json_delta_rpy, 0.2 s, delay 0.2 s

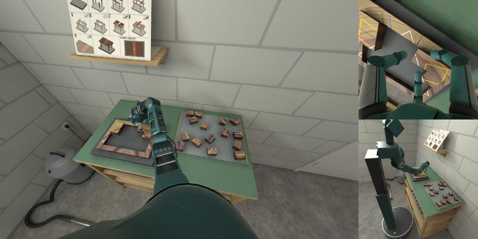R 543 377 100, -1 26 -97, 0 -97 -26, 60, tips 0 -37 152, 34 20 152, -33 19 152. Base. Camera 106 16 731, 64 13 -76, 20 -98 0

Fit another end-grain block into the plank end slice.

{"arm": {"position": {"x": 12.9, "y": -45.8, "z": 0.2}, "rotation": {"roll": 2.5, "pitch": -0.8, "yaw": -9.8}, "grip": 0.42}}
